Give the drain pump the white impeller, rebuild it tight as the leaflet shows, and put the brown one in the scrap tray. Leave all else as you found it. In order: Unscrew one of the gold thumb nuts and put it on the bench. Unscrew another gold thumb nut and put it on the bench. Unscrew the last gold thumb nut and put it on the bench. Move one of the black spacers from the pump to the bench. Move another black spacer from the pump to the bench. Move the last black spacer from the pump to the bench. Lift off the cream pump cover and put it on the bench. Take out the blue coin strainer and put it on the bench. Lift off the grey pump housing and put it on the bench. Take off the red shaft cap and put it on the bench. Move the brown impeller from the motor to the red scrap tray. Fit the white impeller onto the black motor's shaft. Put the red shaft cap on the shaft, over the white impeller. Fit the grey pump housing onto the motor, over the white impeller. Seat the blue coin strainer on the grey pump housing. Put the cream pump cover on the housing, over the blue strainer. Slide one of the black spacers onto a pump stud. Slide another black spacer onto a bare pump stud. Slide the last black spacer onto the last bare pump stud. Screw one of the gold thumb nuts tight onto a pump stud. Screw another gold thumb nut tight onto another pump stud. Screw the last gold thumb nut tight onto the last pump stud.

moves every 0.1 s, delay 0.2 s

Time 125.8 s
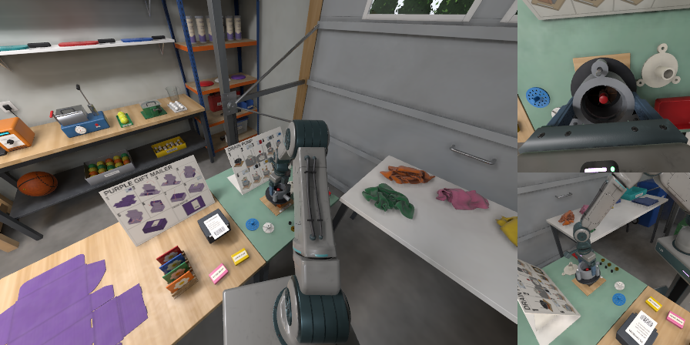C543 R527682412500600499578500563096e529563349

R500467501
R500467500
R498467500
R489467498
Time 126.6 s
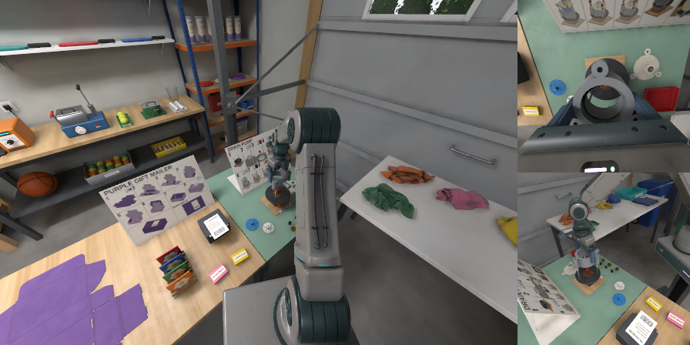C543 R522657411500600500578500563096e527551338

R450511488
R456525489
R462534491
R470542493
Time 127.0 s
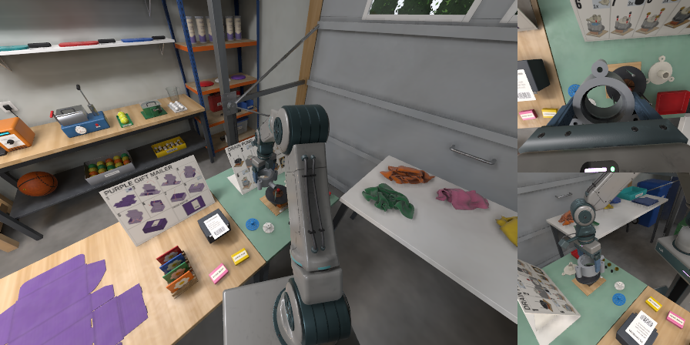C543 R503655407501600499578500563096e519549335

R476547494
R483550495
R488552496
R492552498
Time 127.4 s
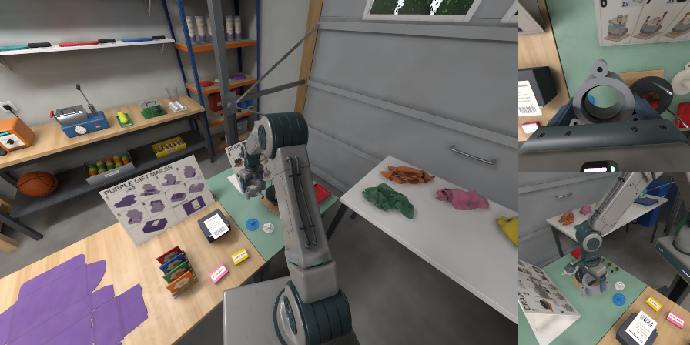C543 R490671404501600499578500563096e511556341

R495550499
R497541499
R499531499
R500520499
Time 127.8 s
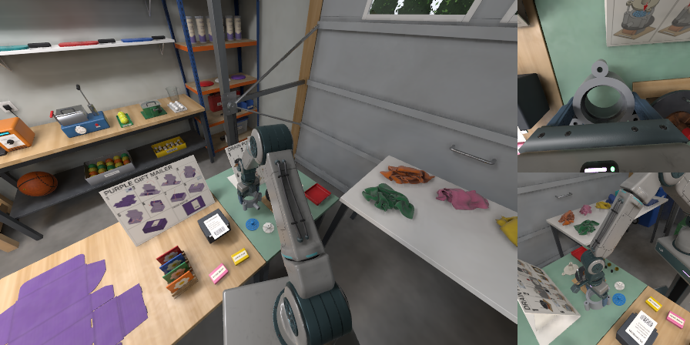C543 R486693403501600499578500563096e506568349

R500513500
R500506500
hold
hold
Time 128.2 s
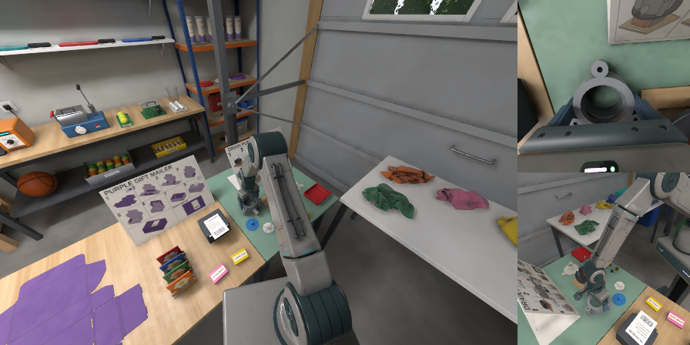C543 R486702403500600500578500563096e505575353

R500500500
hold
hold
R500500500
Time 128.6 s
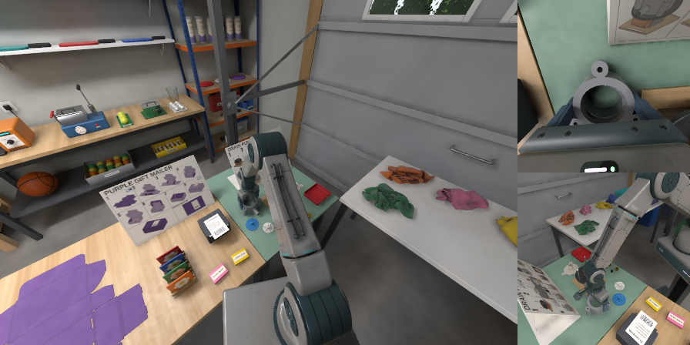C543 R486702403500600500578500563096e504575353

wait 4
R500500500500500500515
hold
hold
hold
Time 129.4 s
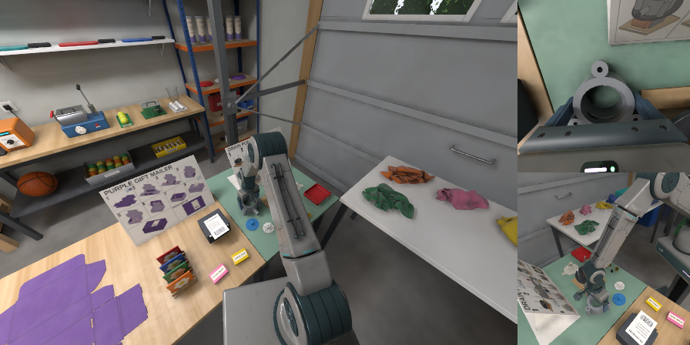C543 R486702403500600500577500563110e505575353

R500499500
R501496500
R501491499
R501483499
R501475500
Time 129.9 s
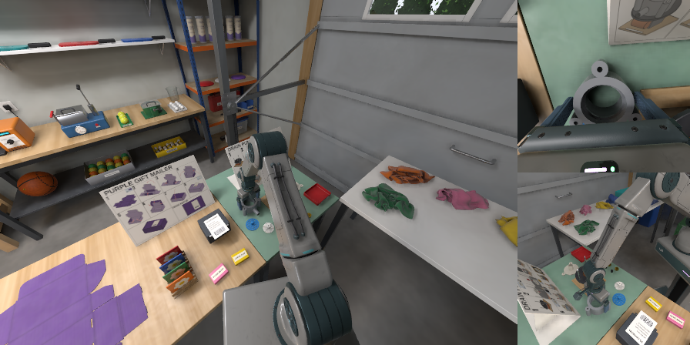C543 R486701403500600500578500563110e505574352

R504463502
R510454503
R519449505
R528450506500500500460
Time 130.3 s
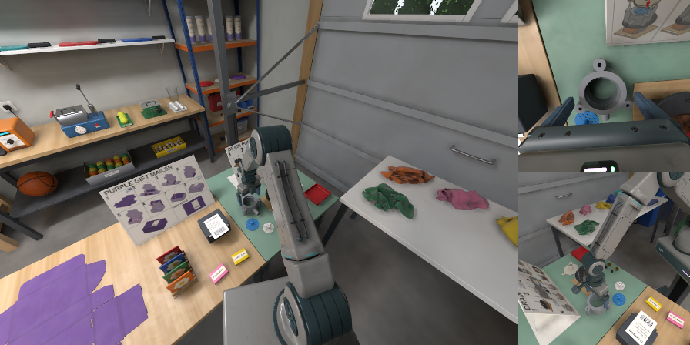C543 R487690403500600500578500563110e507568349

R537454509500500500460
R543460510500500500460
R548467512500500500462
R551474513
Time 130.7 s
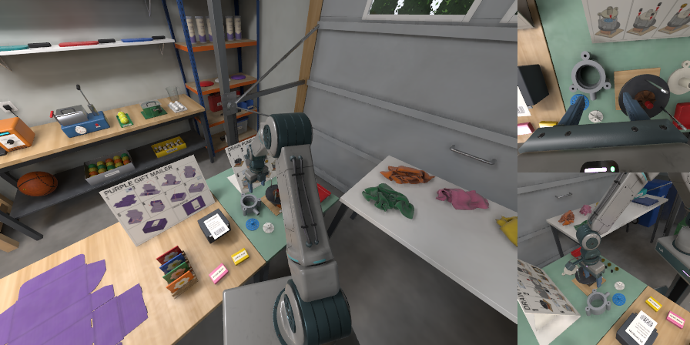C543 R499670406500600500578500563057e515556342

R552485513
R549498511
R534514508
R518526505
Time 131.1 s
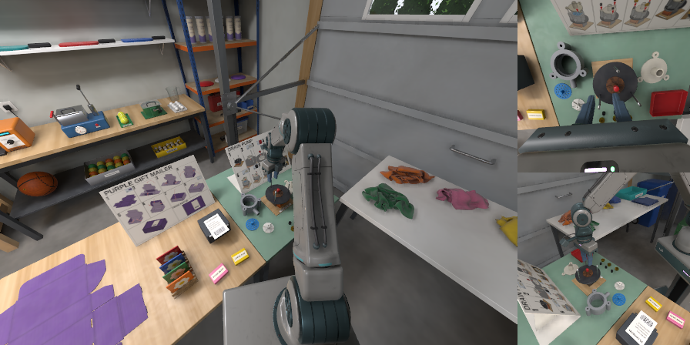C543 R520661410500600500578500563032e526552339

R505532501
R501532500500500499500
R500532499
R500531500
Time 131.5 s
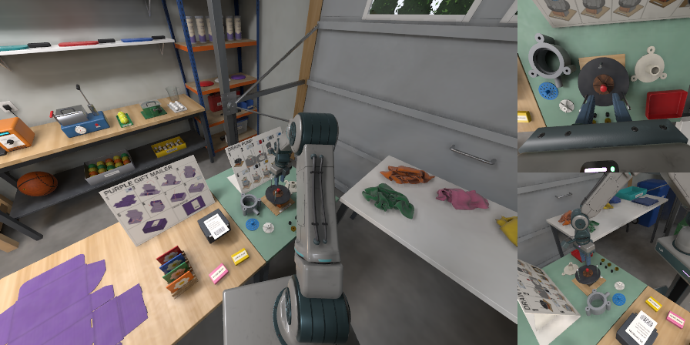C543 R527671412500600500577500563032e530557344

R500527500
R500520500
R500511500
hold
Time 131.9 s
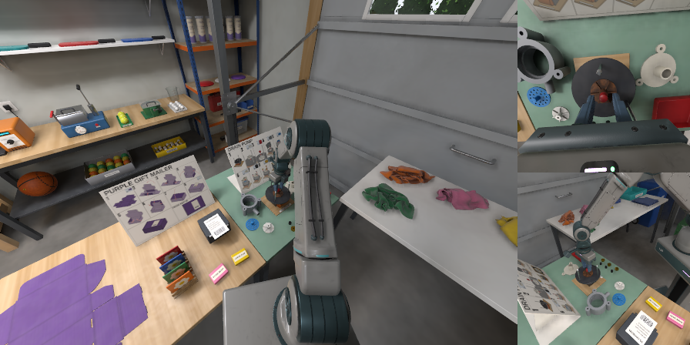C543 R527683412501600500577500563032e530563349

hold
R500499499500500500468
R500500499
R500500500
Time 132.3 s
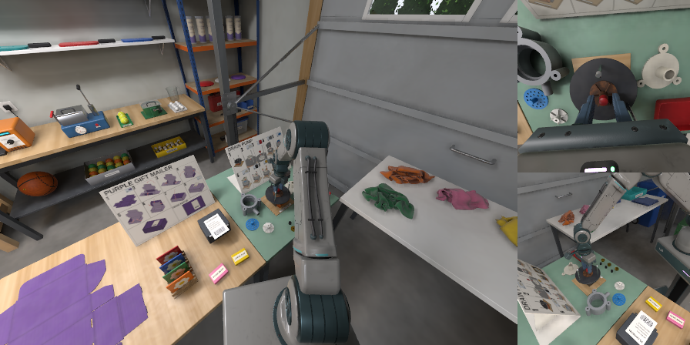C543 R527685412501600500577499563032e530565350

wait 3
R500497500
R500494500
R500487500
R501480500
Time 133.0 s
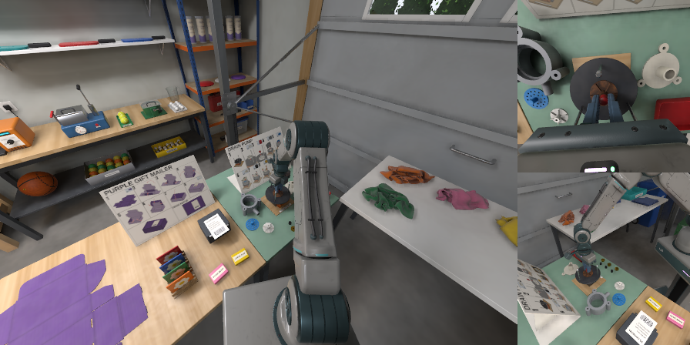C543 R527685412501600500577500563015e530565350

R505469500
R511458499
R525457497
R539466495
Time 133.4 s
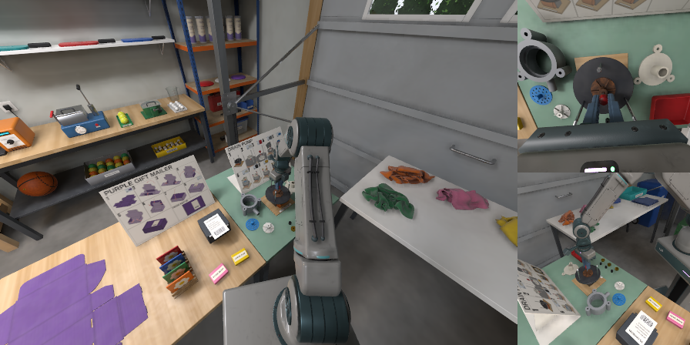C543 R527677412501600500577499563015e530560346

R550488494
R553508494
R549528494
R542540495
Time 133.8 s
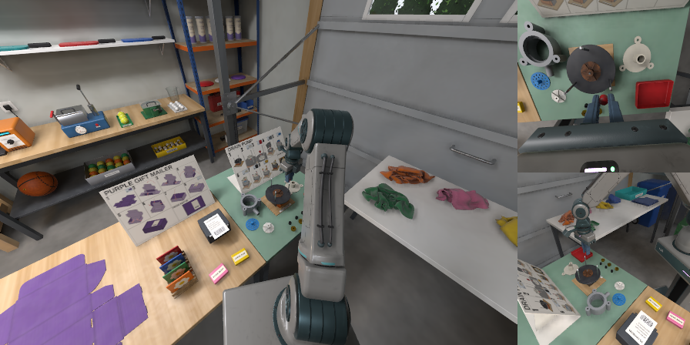C543 R541664410501600500577499563015e537553340

R532549496
R524553497
R517556498
R512557498
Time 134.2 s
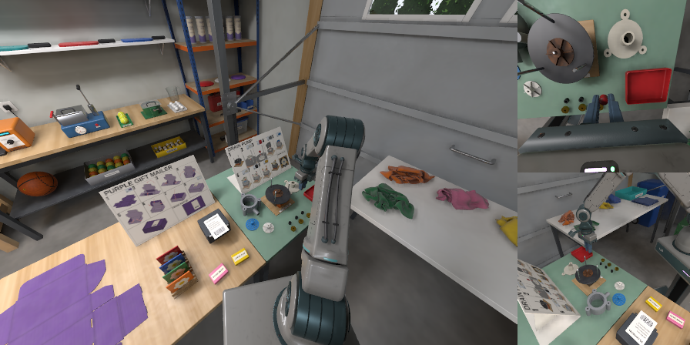C543 R558678408501600499577500563015e547561345

R507550498
R503540499
R501527500
R500517500
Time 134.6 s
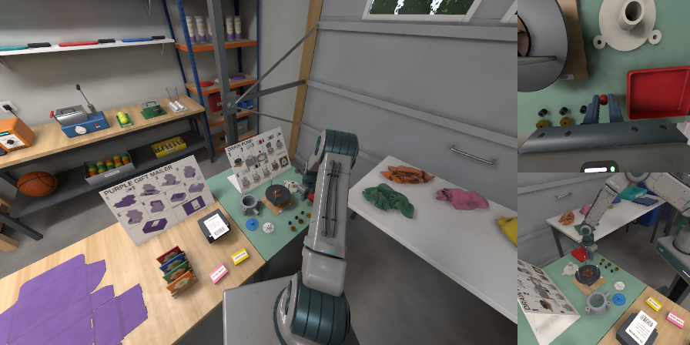C543 R564701407501600499577500563015e552575353

R500508500
hold
hold
R500501501
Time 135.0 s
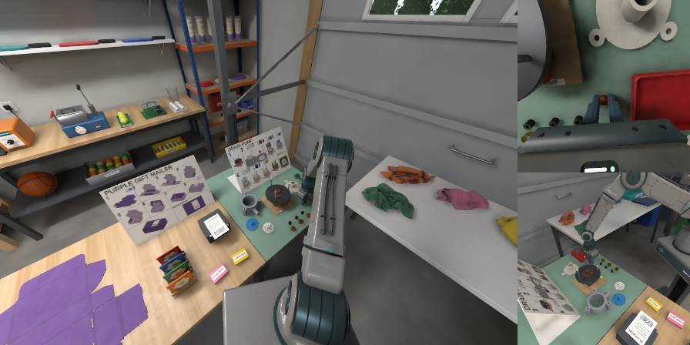C543 R564708408501600500577499563015e553580356

hold
hold
hold
R500500500
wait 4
R500500500500500500517
hold
hold
hold
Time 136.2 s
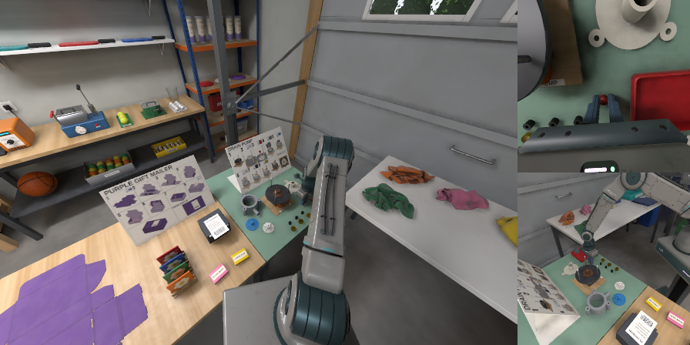C543 R564708407501600500577500563027e553580356

R500496500
R500490500
R499478500
R497464500
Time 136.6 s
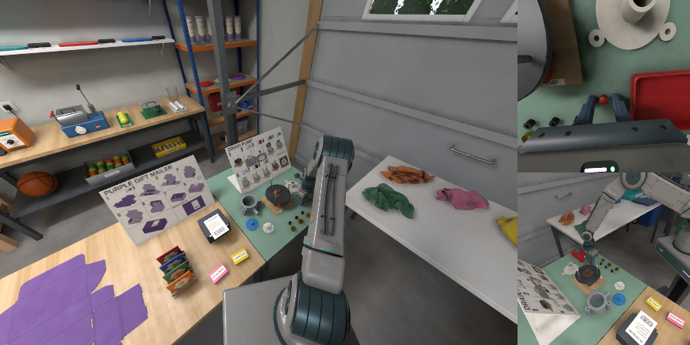C543 R564707407501600500577500563032e553580355

R493452501
R487447501
R479447502500500500503
R472450504
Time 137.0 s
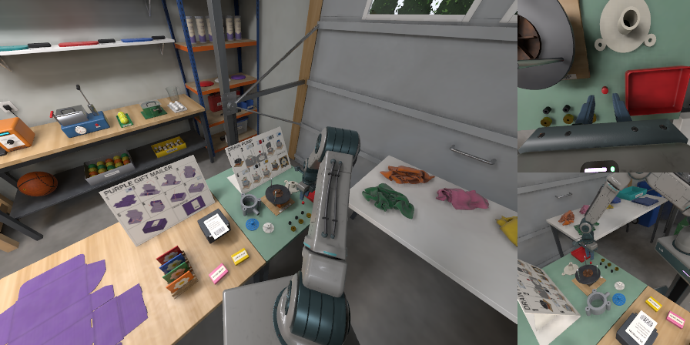C543 R562692408501600500577499563032e551570351

R465454505
R460460505
R455466506
R450474506
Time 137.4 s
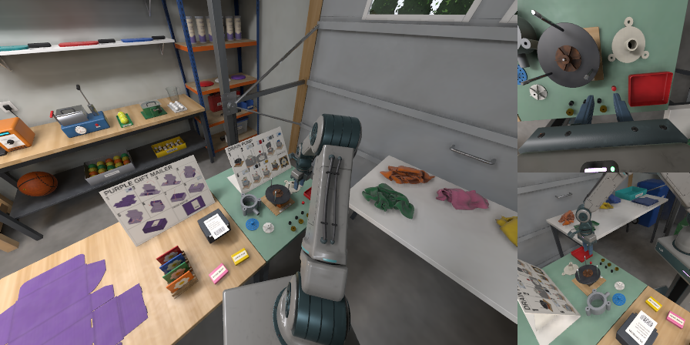C543 R550672409501600500578499563035e544558343

R452486506
R460500505
R474514504
R488524502
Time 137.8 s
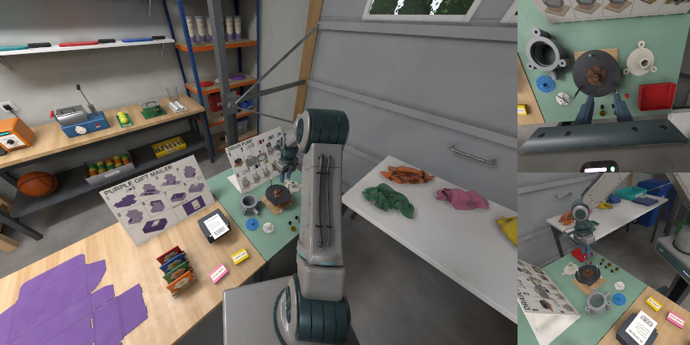C543 R532663412501600500578499563035e534553340

R497530500
R501531499
R501531499
R500531500
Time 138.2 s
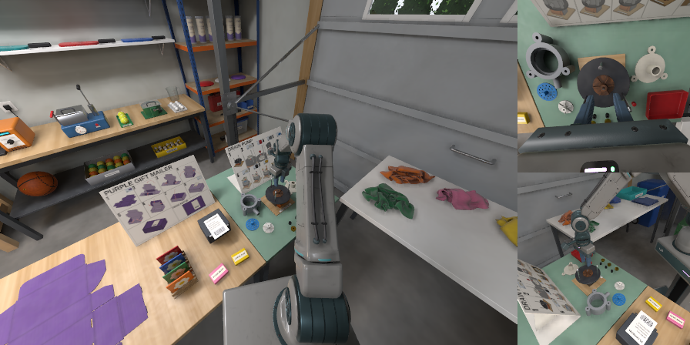C543 R526673412501600500578499563035e530558344

R500528500
R500524500
R500516500
hold
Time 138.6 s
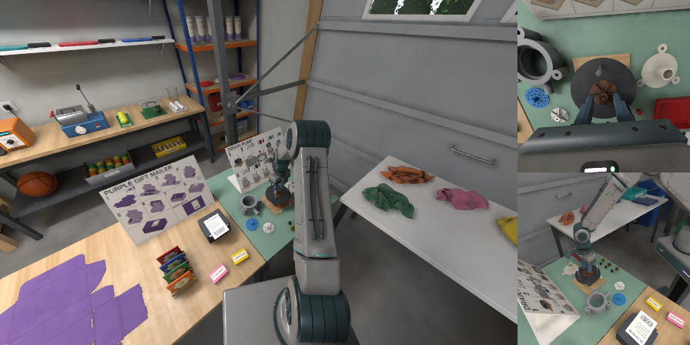C543 R527685412501600500577499563035e530564349

R500501500
hold
R500500500500500500465
hold
hold
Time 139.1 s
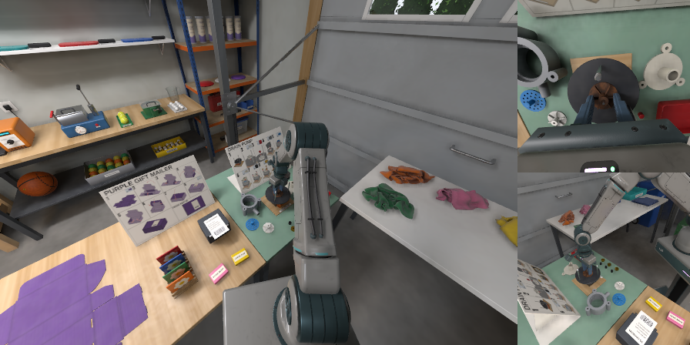C543 R527688412501600500577499563035e530567351

hold
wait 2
R500493500
R500485500
R500475500
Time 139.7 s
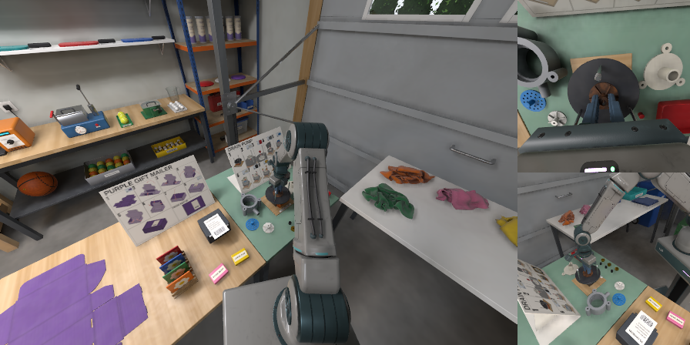C543 R527688412501600500577499563017e530567351

R501469500
R502462500
R506457501
R515455503
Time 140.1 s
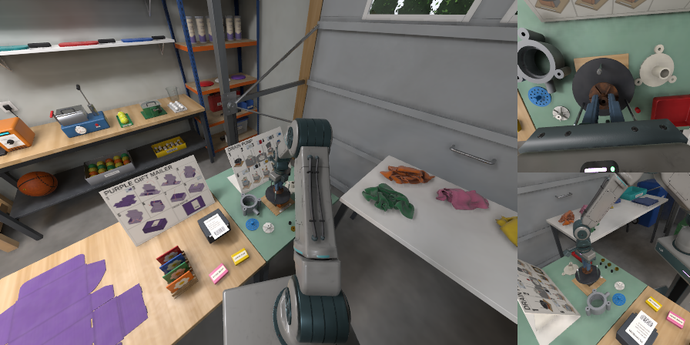C543 R527679412501600500577499563017e530562347

R526459505
R539473507
R548490508
R551507509
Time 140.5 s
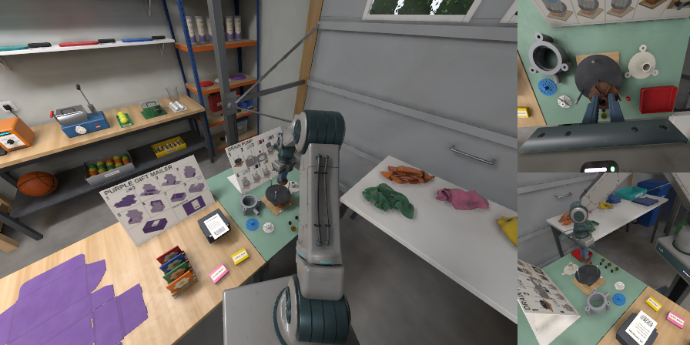C543 R532662413501600500577499563017e533554341

R550518509
R548525508
R546529508
R544531507
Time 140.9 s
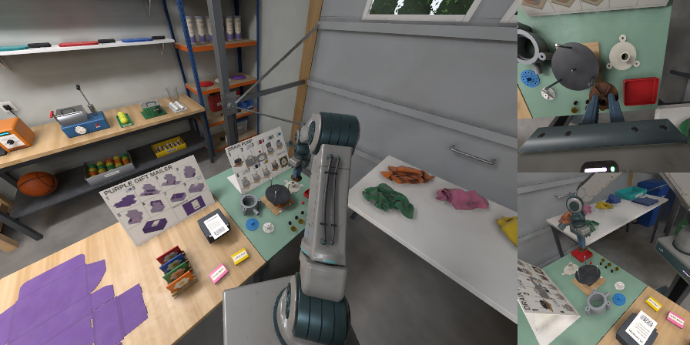C543 R552662416501600500577500563017e543557343

R542533507
R541535507
R540537507
R537537506
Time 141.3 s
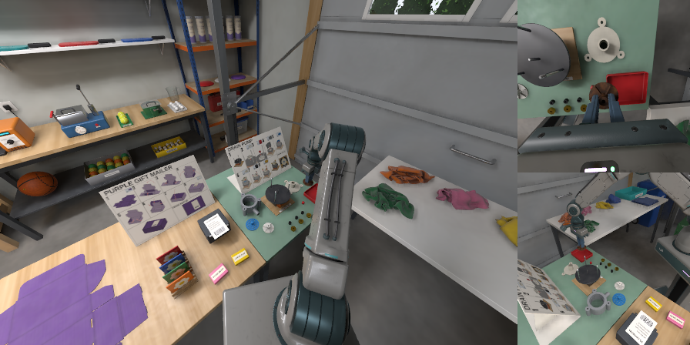C543 R570674419501600499577500563017e553568348

R533535505
R523528504
R514520503
R506509501
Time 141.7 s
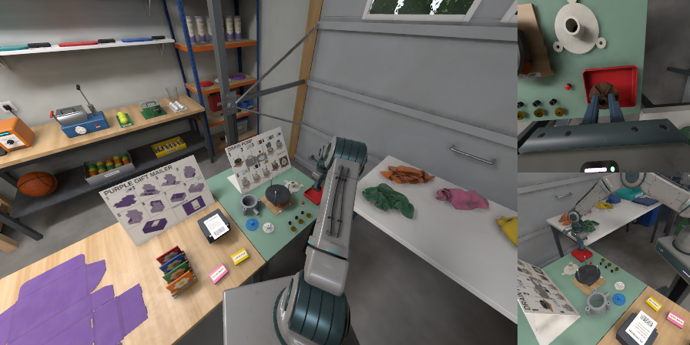C543 R585689422501600499577500563017e562582353

R502503500
hold
hold
hold
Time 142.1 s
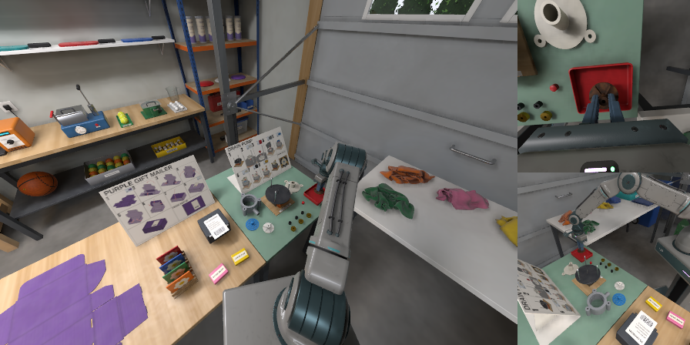C543 R589694423501600500577499563017e564587355

R499505501
R498512502
R498520501
R499522500
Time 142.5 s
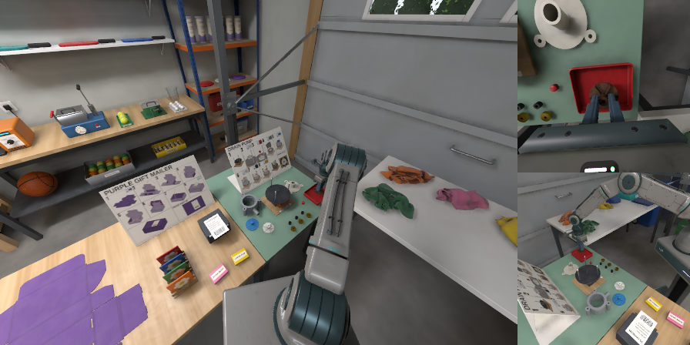C543 R589695423501600500577499563017e564587355

R500519499
R500513500
hold
R500503500
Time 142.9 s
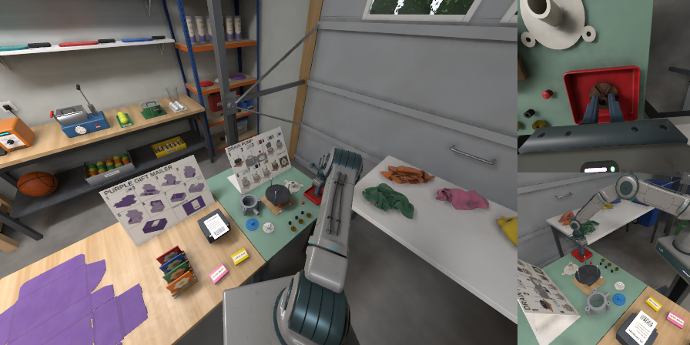C543 R588703423501600500577500563017e564593357

hold
hold
R500500500
hold
hold
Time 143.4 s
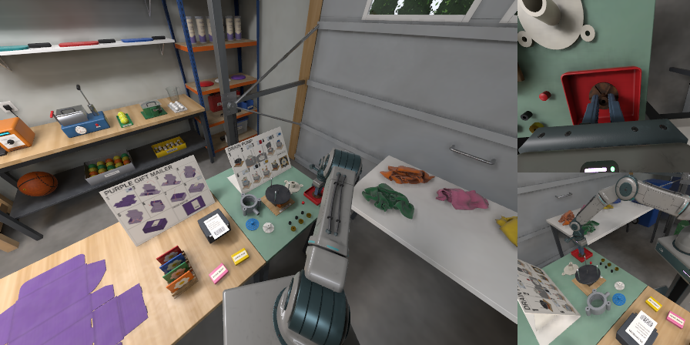C543 R588704423501600500577500563017e565594357

hold
R500500500500500500517
hold
hold
R500500500
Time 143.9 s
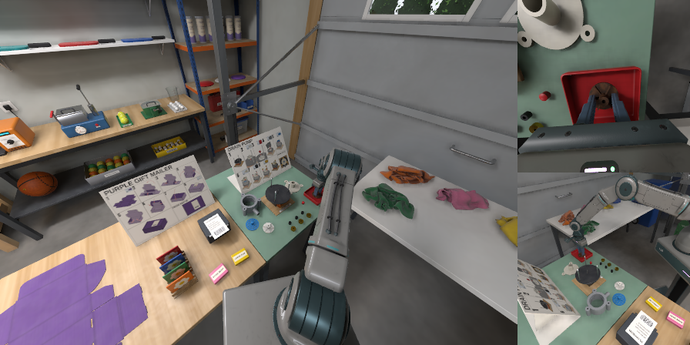C543 R588704423501600500577499563034e564593357

R500498500
R500493500
R496487497
R486484490
R474484482
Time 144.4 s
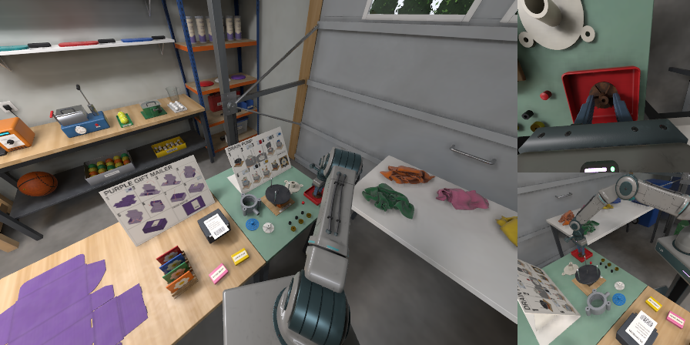C543 R588702423501600500577499563034e564593357

R463486473
R455489467
R452492465
R452494465
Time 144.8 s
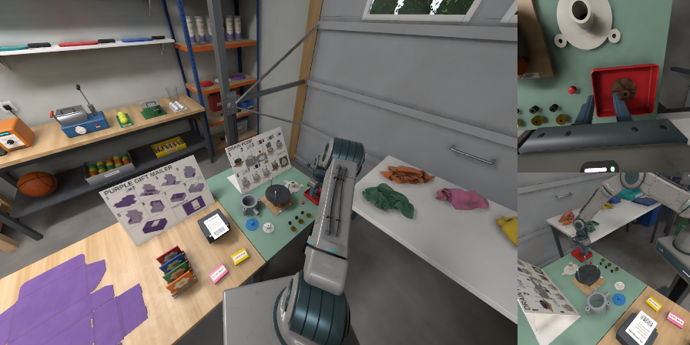C543 R577697415501600500577499563034e560581354

R453496465
R453497464
R452498464
R452498465
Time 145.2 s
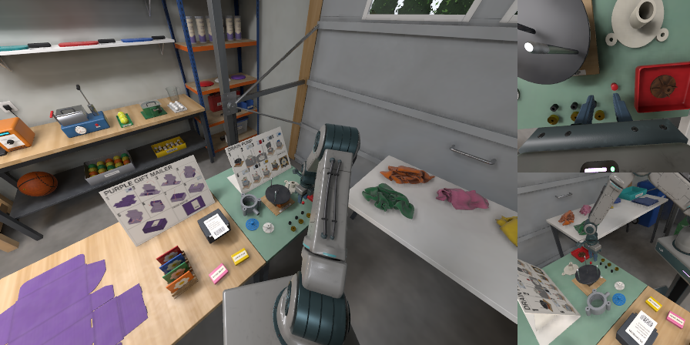C543 R557695401501600500577499563034e549567349

R452499465
R452500465
R452501464
R453502465
